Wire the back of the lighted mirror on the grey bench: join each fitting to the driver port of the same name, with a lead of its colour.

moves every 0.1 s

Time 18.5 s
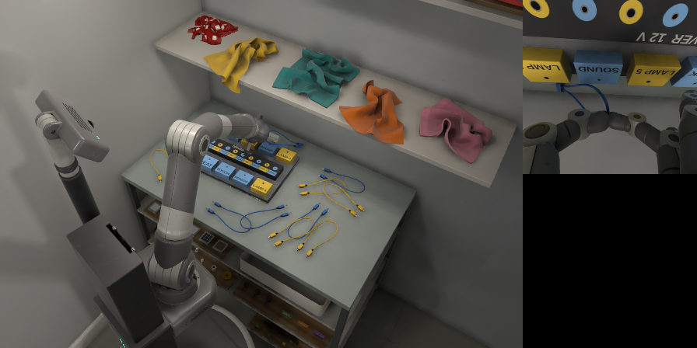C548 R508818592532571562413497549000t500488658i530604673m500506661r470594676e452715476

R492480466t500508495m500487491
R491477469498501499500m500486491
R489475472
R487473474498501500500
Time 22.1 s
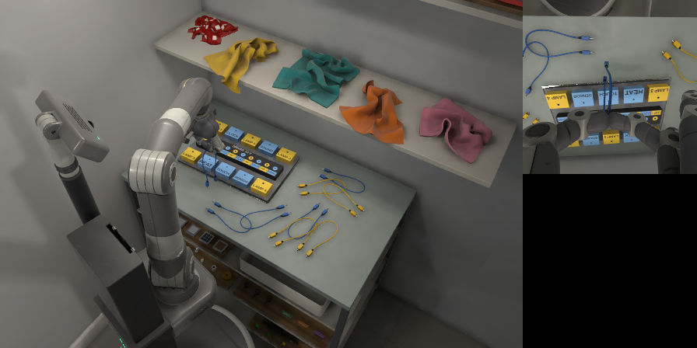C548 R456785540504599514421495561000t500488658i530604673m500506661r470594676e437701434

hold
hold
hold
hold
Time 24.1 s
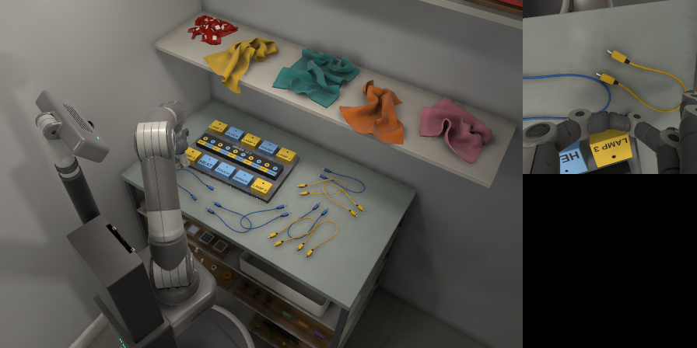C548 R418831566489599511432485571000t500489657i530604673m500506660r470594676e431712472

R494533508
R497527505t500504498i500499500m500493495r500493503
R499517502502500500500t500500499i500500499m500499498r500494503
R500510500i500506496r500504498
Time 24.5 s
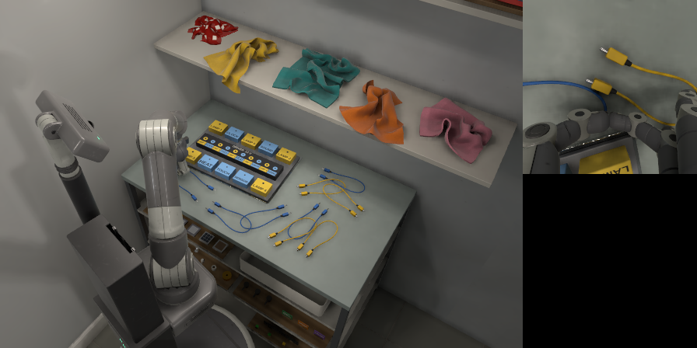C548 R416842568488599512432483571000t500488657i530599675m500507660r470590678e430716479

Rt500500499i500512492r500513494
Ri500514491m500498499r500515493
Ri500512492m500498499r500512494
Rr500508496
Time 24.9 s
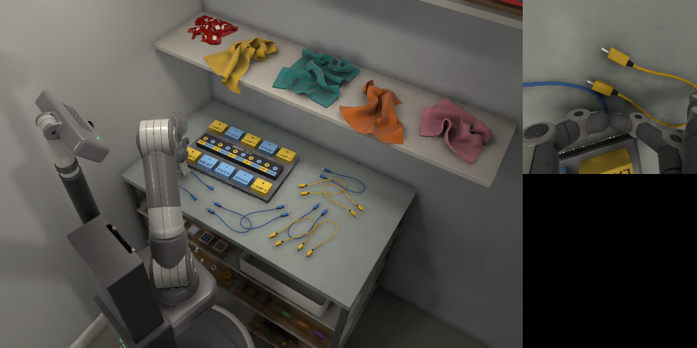C548 R416842568488598513432483571000t500487657i530613667m500507660r470606671e431716479

Rt500500499i500505496r500505497
R500499500t500497500i500504496m500502499r500506496
R500498500t500492501i500505496m500509500r500511492
R500498500t500490501i500507495m500514500r500513490
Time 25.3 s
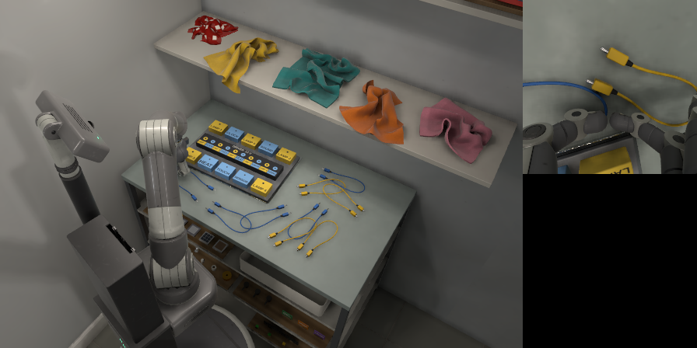C548 R416842568488598513432483571006t500483657i530615665m500512660r470616665e431716479

R500498500m500512501r500512490
R500495500i500505495r500507494
R500491500i500506494m500502500
R501483499
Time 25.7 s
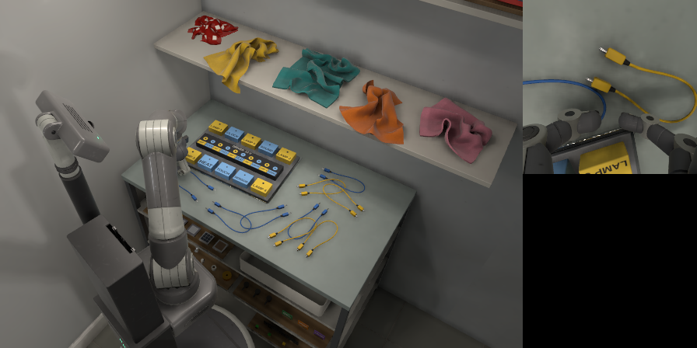C548 R416839568488598513432483571021t500477657i530622659m500521660r470625657e431715478

R502475499i500504497
R510471496499501501500
R520472491499502501500t500501500m500499500
R533477485499504501500
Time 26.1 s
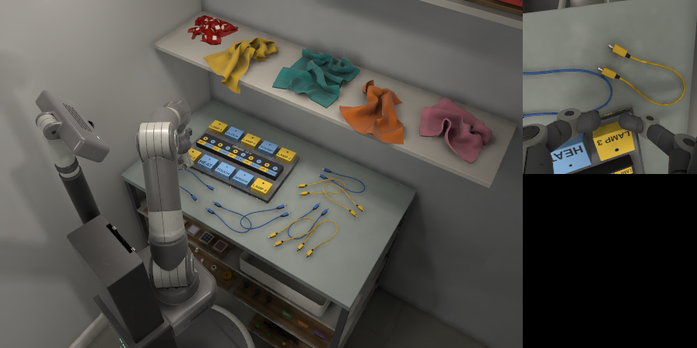C548 R421828566488598513433482572021t500477658i530625656m500521660r470625657e433711471

R544483479499506502500
R551489475499507502500
R554494473499508501500
R553497472499510500500
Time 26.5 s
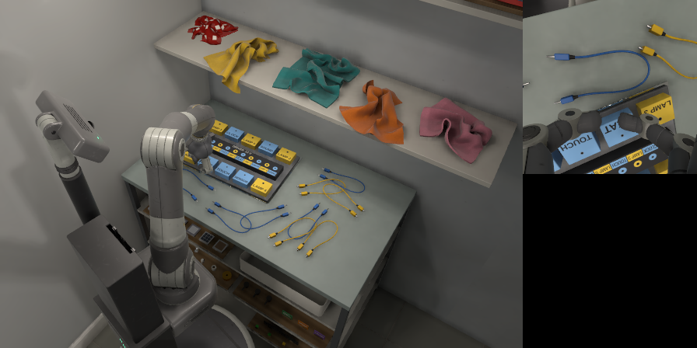C548 R445822553487598514443481580019t500478658i530625657m500520660r470625657e439707460

R553499472500511500500
R555499473500510500500
R555498474499510499500
R555498476499510499500
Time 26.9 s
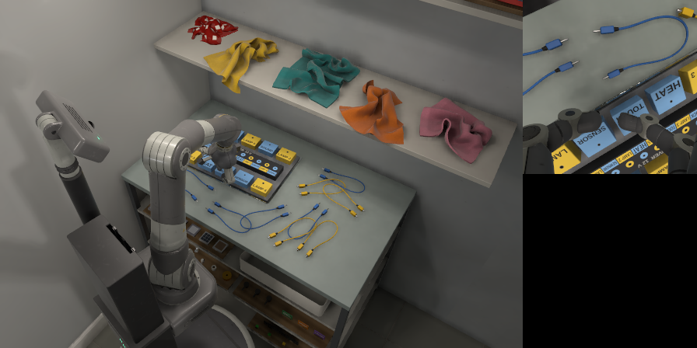C548 R466822543489598516455481587019t500478658i530625657m500520660r470625657e442704452

R556499477500510499500e505499495
R557500479500510499500
R556502483500509499500
R558505487500509498500
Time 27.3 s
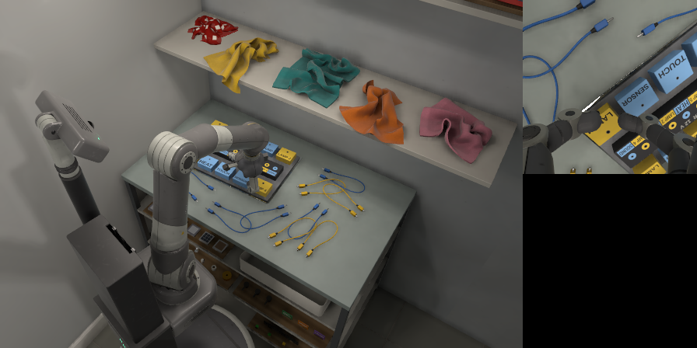C548 R494822532492598518470481593019t500478658i530625657m500520660r470625657e446705452

R559507491500509498500
R558511496501508498500
R559514500501508498500
R559513504501507499500
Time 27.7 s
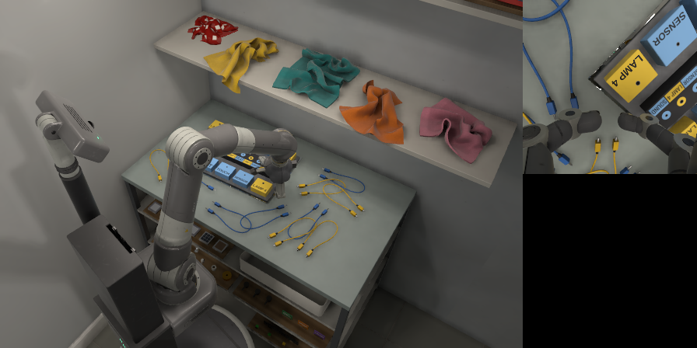C548 R521827530496598519482480596019t500478658i530625657m500520660r470625657e456709461

R558511506501506499500
R553510506501504499500
R546509506501502500500
R532509505e519516516
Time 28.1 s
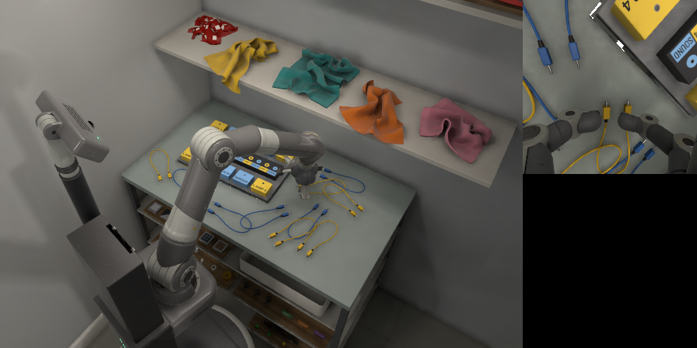C548 R543832532497598520487480597019t500478658i530625657m500520660r470625657e470718470

R518508503
R506504502
hold
hold
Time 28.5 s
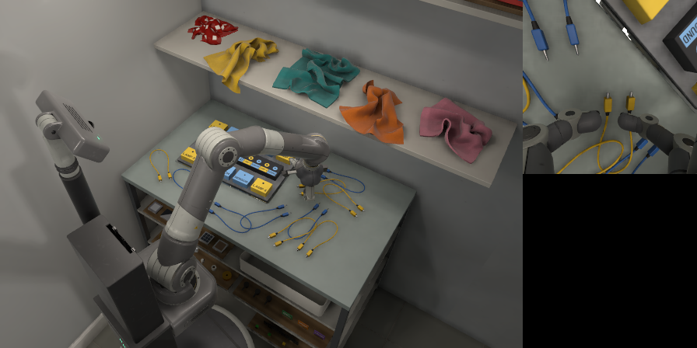C548 R546833533497598520487479597019t500478658i530625657m500520660r470625657e472721473

R499499500500501500500
R500500500
hold
hold
R499505501
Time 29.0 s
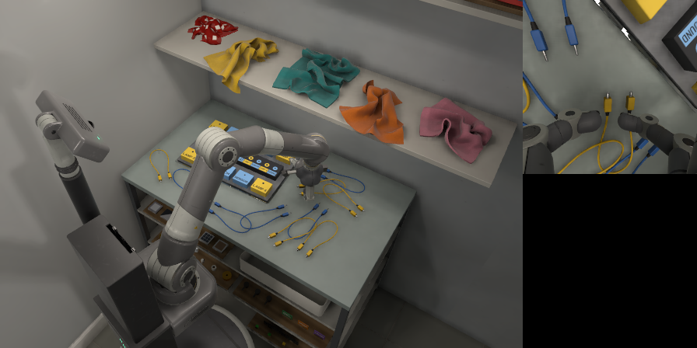C548 R546833533497598520487479597019t500478658i530625657m500520660r470625657e472721473

R499510501
R499515502
R500518502
R499517501
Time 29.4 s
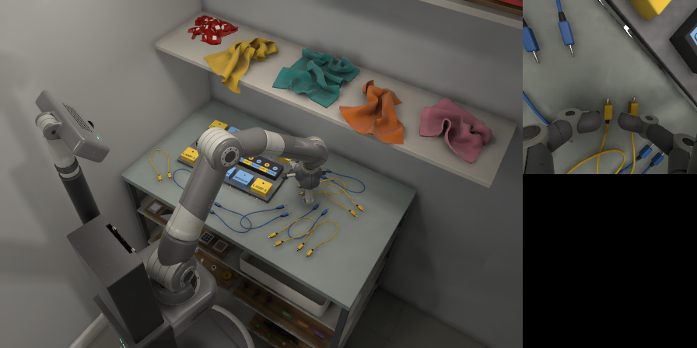C548 R545838534497598520487479597019t500478658i530625657m500520660r470625657e474723475

R499513501
hold
R500501500
hold
hold
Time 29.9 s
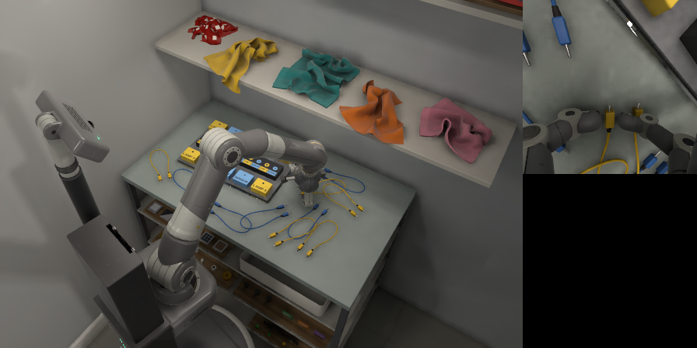C548 R545843534497598520487479597019t500478658i530625657m500520660r470625657e475724476

R500500500t500504500m500496500
Rm500495500
Rt500504500m500495500
Rt500504500m500495500
Rm500495500
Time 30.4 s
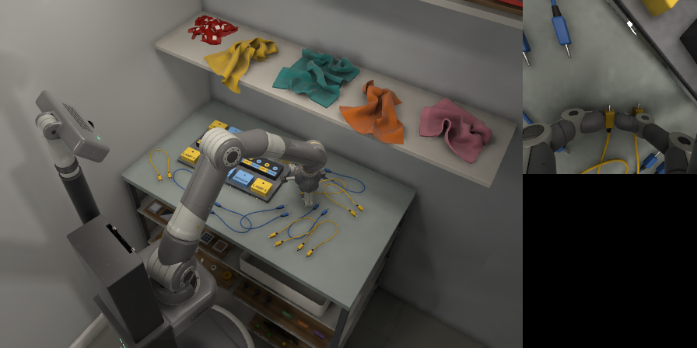C548 R545843534497598520487479597010t500482658i530625657m500515660r470625657e475724476

Rt500503500m500495500
Rt500500499m500498499
Rt500502498i500497502m500496497r500496503
Ri500496504r500494505
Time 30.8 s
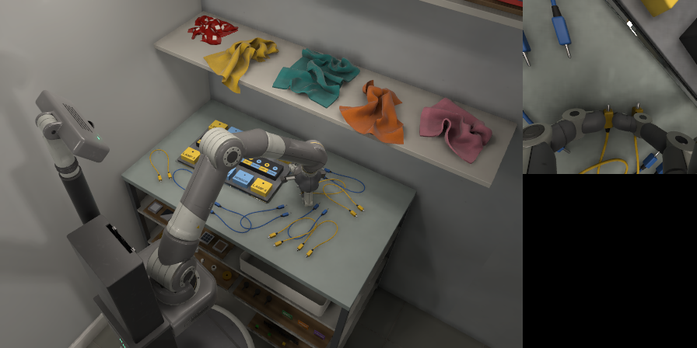C548 R545843534497598520487479597007t500482658i530623659m500513660r470622659e475724476

Rt500503499i500496504m500495498r500493506
Rt500503499i500493505r500494505
Ri500496503m500495499r500494504
Rt500504498m500495498r500495503
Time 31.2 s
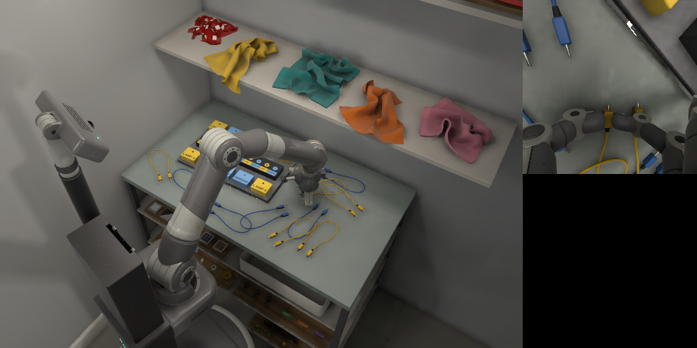C548 R545843534497598520487479597006t500483658i530613666m500512659r470614665e475724476

Ri500502498m500494498r500495504
R500498500t500505498i500502498m500493497r500495504
R501494500t500506497i500502498r500494504
R501486500500499500500i500503498m500491496r500496502
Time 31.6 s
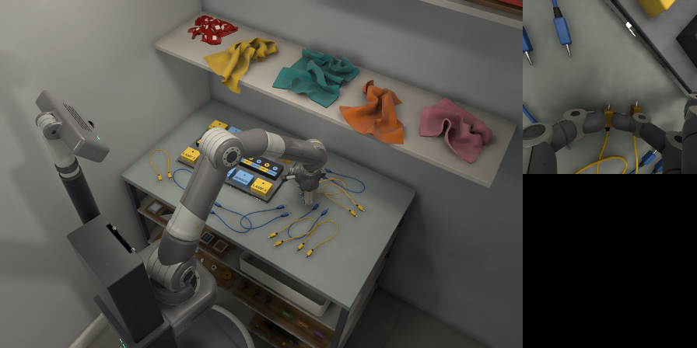C548 R545842534497598520487479597005t500483658i530610669m500512660r470609669e475724476

R501480499500497500500t500507497i500503498m500490495r500497502
R501479495499493500500i500502498m500489494r500495503
R500483491498489500500
R500491488497484499500t500508495i500499501m500487493r500495503
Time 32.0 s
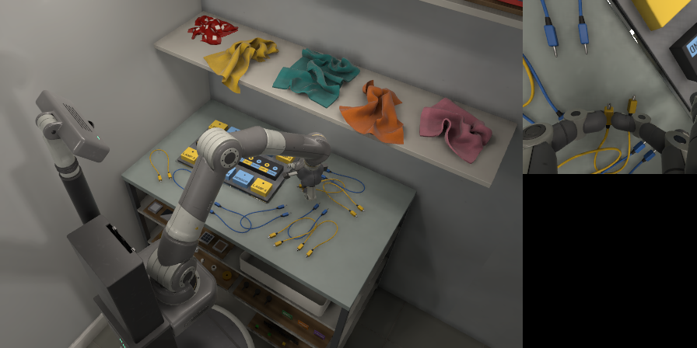C548 R546833531495598518474481595005t500484658i530611668m500512660r470604672e474721473

R500500486496481499500t500509495i500493504r500496502
R501511487497484499500i500492505m500486492r500496502
R500517491498488499500i500495503r500496502
R500519494498493499500i500494503r500496502
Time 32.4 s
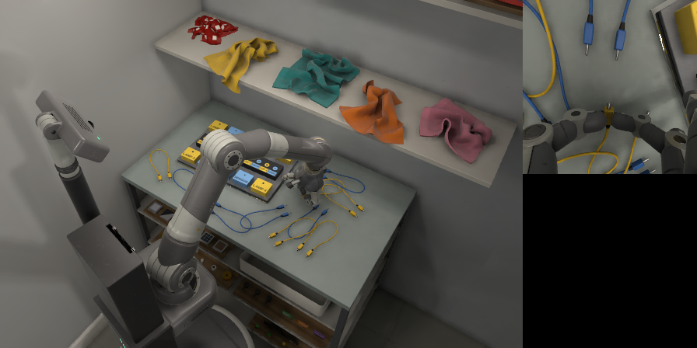C548 R545838526493599513453486587005t500484658i530605672m500512660r470599675e476722472

R501517498
R500512500
R500507500i500495502r500497501
hold
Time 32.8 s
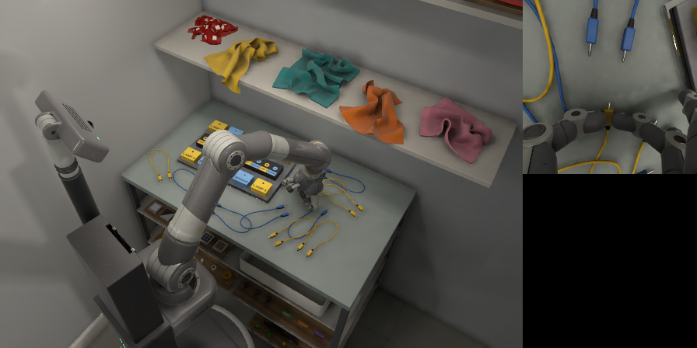C548 R546842526494599512453486587005t500484658i530599675m500512661r470595676e478723473

Ri500495502
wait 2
R500501500t500505498i500500501m500492496
R500500500t500500501i500501499m500499500
R500496500t500498500m500501500
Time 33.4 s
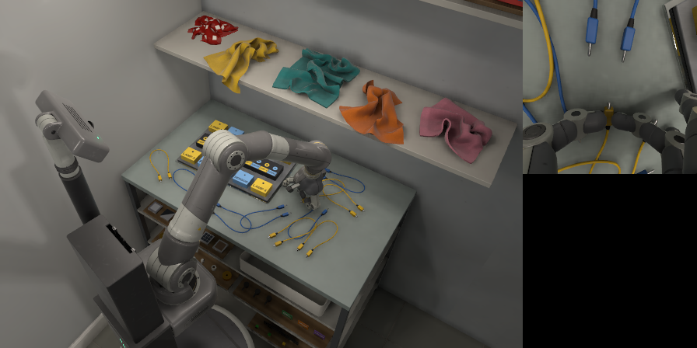C548 R546842526494599512453486587005t500484658i530596676m500512661r470594676e478723473

R500492500t500497500i500501499m500503500
R500489500t500495500m500505500
R500490500t500495500i500514493m500508500r500515492
R500494500i500520488r500517491
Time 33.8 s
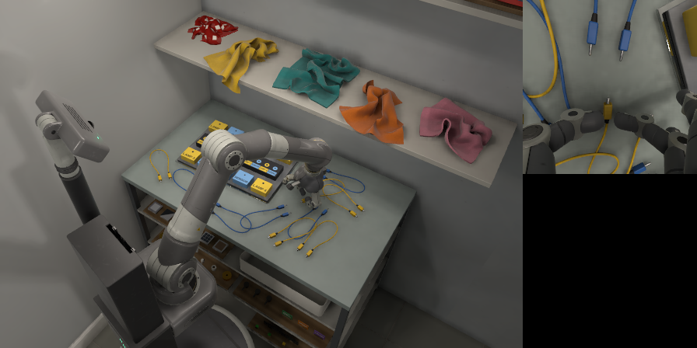C548 R546838526494599512453486587014t500480658i530599674m500516661r470597675e476722472

Ri500519488m500504499r500517490
R500500500i500514490r500516489
Ri500510493r500514490
R500499500i500507495r500510492
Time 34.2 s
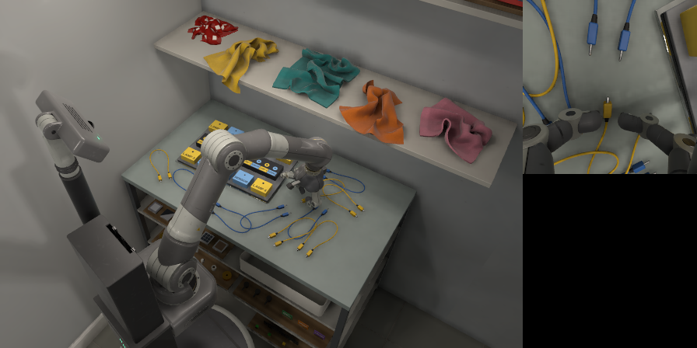C548 R546837526494599512453486587019t500478658i530619661m500520660r470617663e476722472

R501495500500502501500e497500502
R502491500500505501500i500501499r500502498
R504489501499511501500i500501499r500503497
R506489503499518502500i500502498
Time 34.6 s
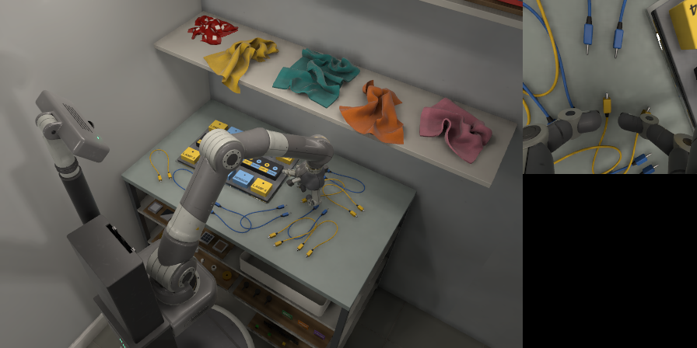C548 R546835526493599512458486590020t500478658i530623659m500520660r470622660e475722472

R505496508498524504500r500504496
R503504513496527505500
R500507520495528507500i500503497
R498505525496527508500
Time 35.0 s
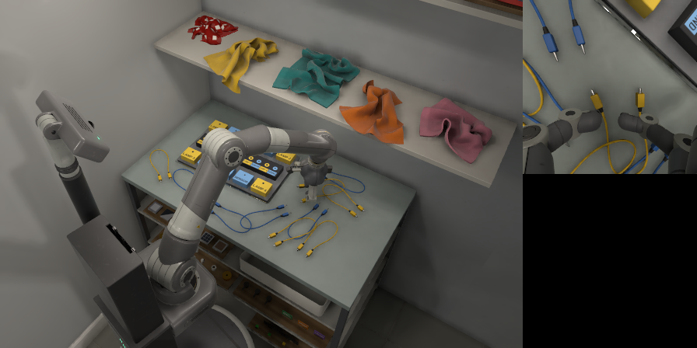C548 R548834532490599510501490599020t500478658i530623659m500520660r470622660e477727479

R499501527497523508500
R500498526498518507500
R502498519500512505500
R502500512501506503500
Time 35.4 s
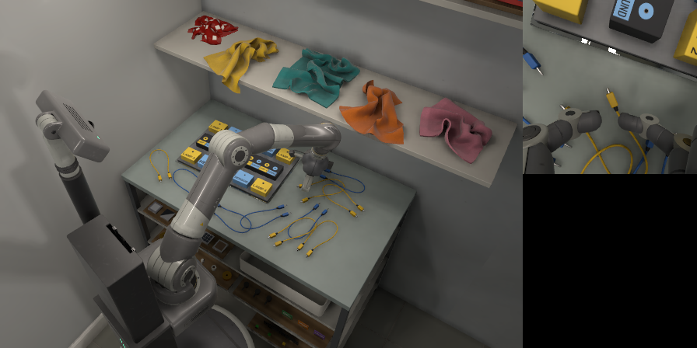C548 R548834543483598511530495595020t500478658i530622659m500520660r470622660e480735486

R501501505
R500501502500500500500
hold
hold
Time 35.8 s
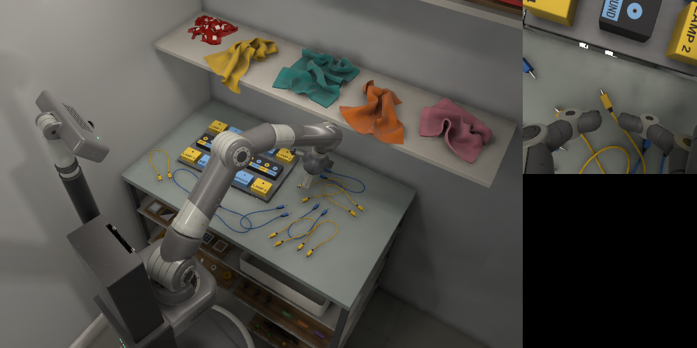C548 R548834544482598511532495595020t500478658i530622659m500520660r470622660e481736487

R499505500500500499500
R497510501500501498500
R496515501500501498500
R497517501500500498500e495503507
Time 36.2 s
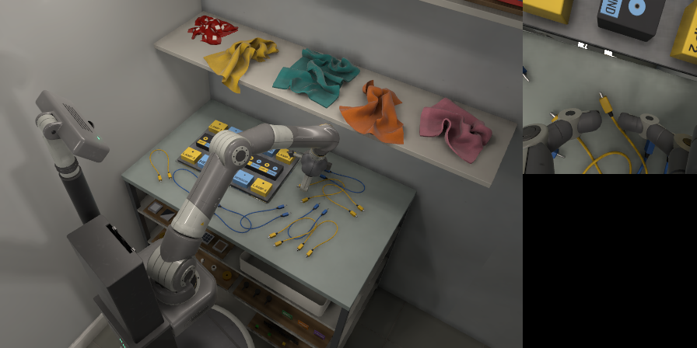C548 R547838544484598511532494594020t500478658i530622659m500520660r470622660e480736487

R498517501
R498513502
R500507500
hold
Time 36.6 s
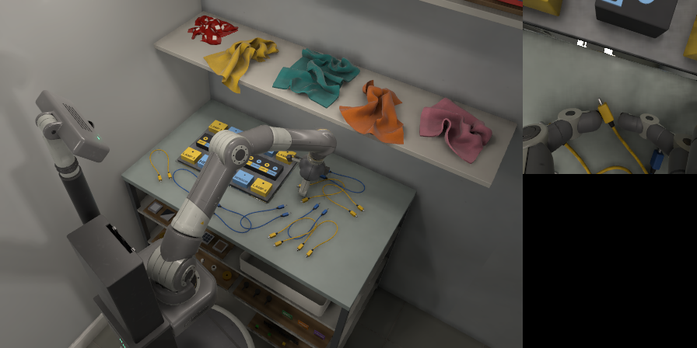C548 R547844545485598511532494595019t500478658i530622659m500520660r470622660e480738489

hold
Rt500504500i500502498m500496500r500503497
Rt500505500m500495500
hold
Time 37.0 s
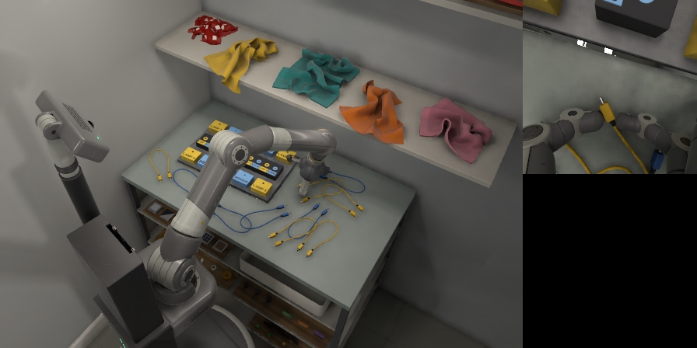C548 R547844545485598511532494595014t500480658i530622660m500518660r470621660e480738489

Rt500504500m500495500
Rt500500499m500497498r500503497
Rt500504497i500500499m500491495r500500499
Rt500508494i500496503m500485491r500496503
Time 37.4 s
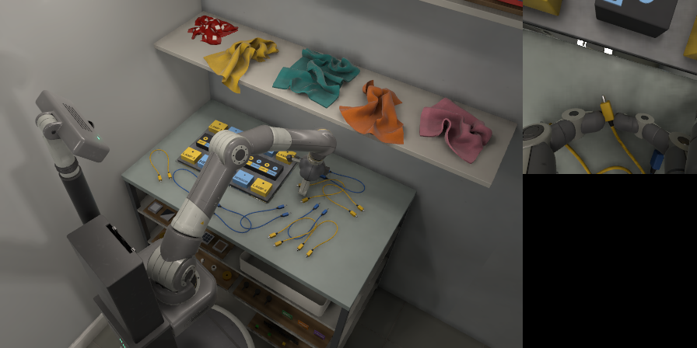C548 R547844545485598511532494595008t500482657i530619662m500514658r470618662e480738489

Rt500505497i500492506m500492496r500493505
Rt500505498i500493505m500494498r500494505
R499501499499500500500t500506498i500496503m500493497r500495504
Rt500507497m500491496r500495503
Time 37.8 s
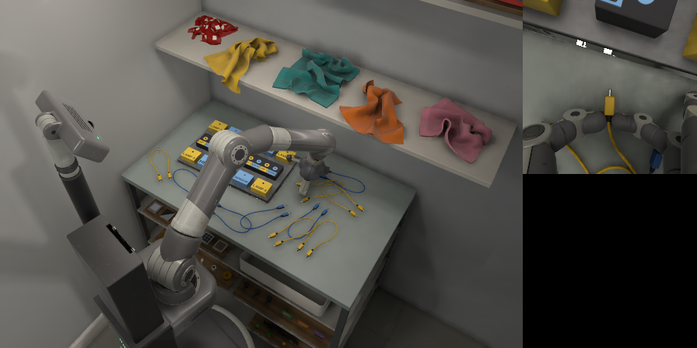C548 R547844545486598511532494595006t500484657i530607671m500512659r470614666e479737489

Rt500507496i500501499m500489494
Rt500508495m500487492r500494504
Rt500509494m500485491r500492505
hold
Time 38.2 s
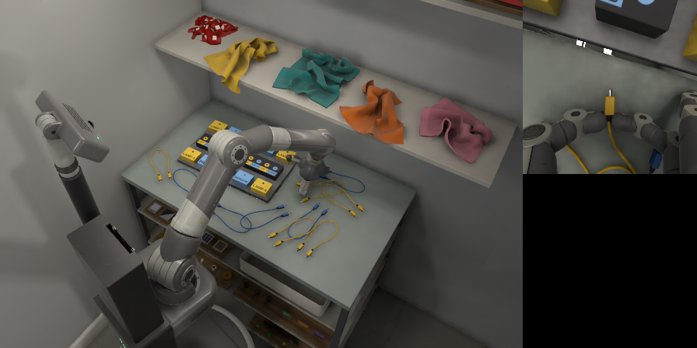C548 R547844545486598511532494595005t500484657i530604673m500513659r470613666e479737489

Rt500511494m500483491
Rr500492505
R500502499i500505497r500507495
Rr500510492
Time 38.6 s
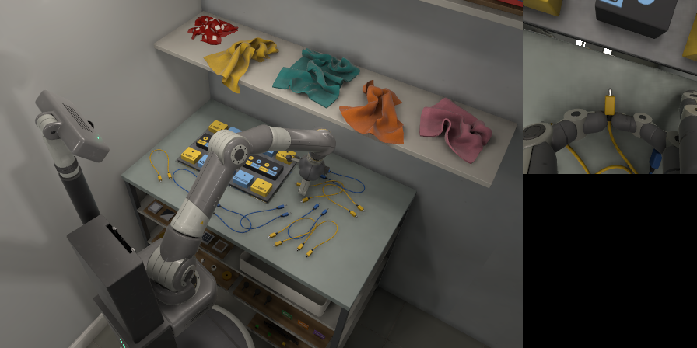C548 R547844545486598511532494595005t500484657i530605672m500512660r470616665e479737489

Rr500510492
Ri500504497r500506494
Ri500504497r500504496
Ri500504497
hold
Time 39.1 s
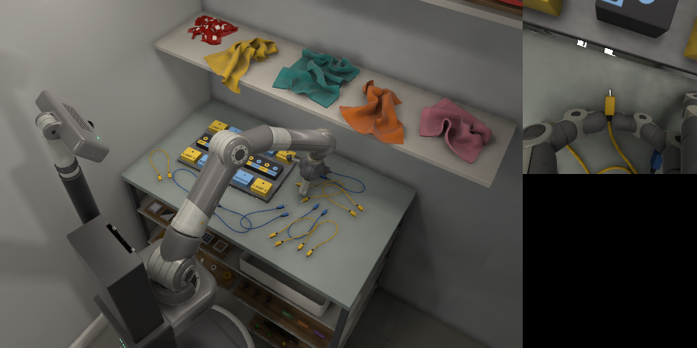C548 R547844545485598511532495595005t500484657i530607671m500512660r470618663e479738490

Rr500504496
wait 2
R500497500
R500493500
R500485499500500498500
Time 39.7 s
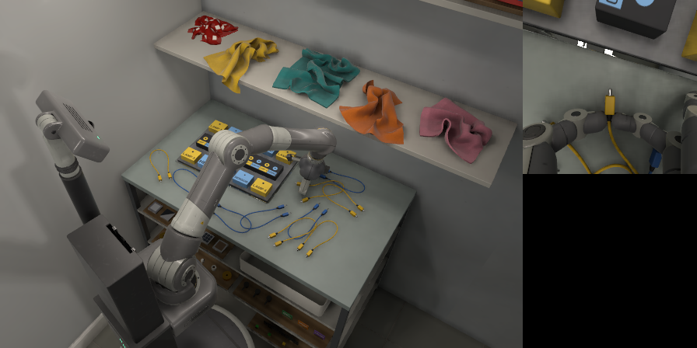C548 R547843545485598511532495595005t500484657i530608671m500512660r470617663e479737489

R501479498498500495500
R503483497496501488500
R504492497493502480500
R502496498490503474500e458486507
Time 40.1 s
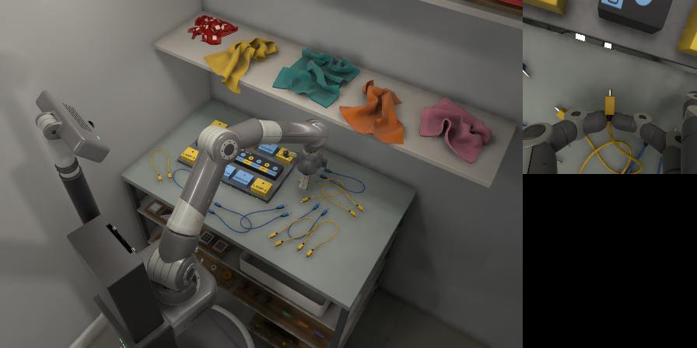C548 R548836543503600505533495594005t500484657i530608671m500512660r470617663e469731489

R501495502489504469500e455489508
R496485509489502467500e451493509
R490473516489499467500e449498510
R486466521490492469500e453497505
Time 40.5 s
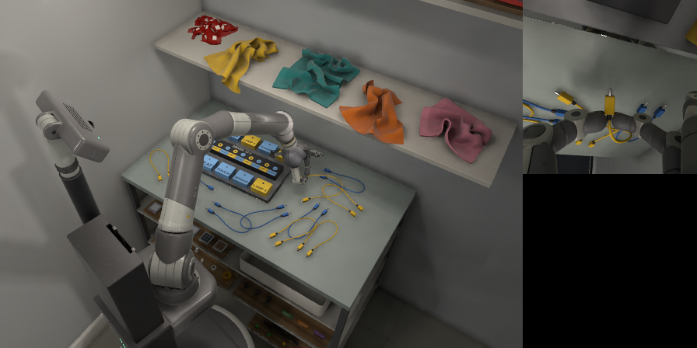C548 R548829546547587488533495594005t500484657i530608671m500512660r470617663e450728493

R484466523490485472500e457496501
R483471526492479475500e458496498
R481480531495474479500e458497496
R480491538498471486500
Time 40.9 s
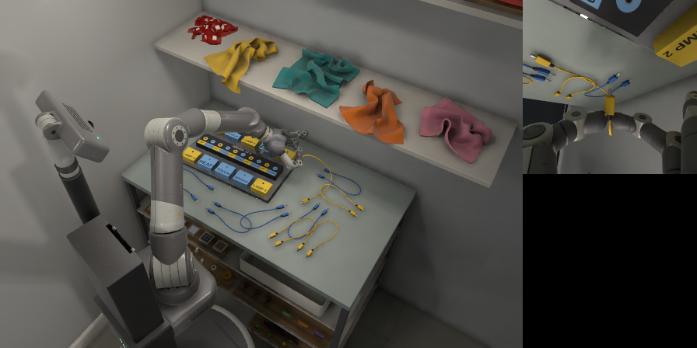C548 R542816558577563499502498600005t500484657i530608670m500512660r470617663e432726492

R480501545499470492500
R484511547499472498500
R489518547499475503500
R496518535498482505500
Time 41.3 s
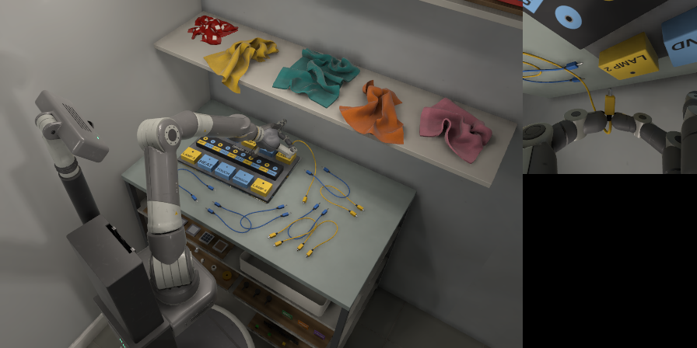C548 R535820579574560530462500593005t500484657i530608670m500512660r470617663e430727493

R500515522498488505500
R500509511
R500503503500497501500
hold
